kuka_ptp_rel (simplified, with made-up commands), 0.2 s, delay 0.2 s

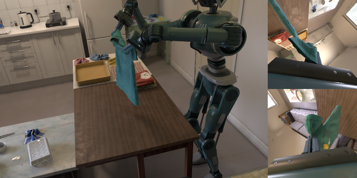R joints 75 27 -32 93 60 -92 -56, 596 -135 1287, 63 43 -64, -71 0 -70, 3. L joints 124 53 -117 80 -28 47 76, 602 211 1286, 47 -74 -48, 70 -1 71, 3. Torso joints 475. Base. Camera 800 1292 1656, -17 -86 -48, -97 24 -9

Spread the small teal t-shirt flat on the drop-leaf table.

R: GRIP(1.8)
L: GRIP(1.8)
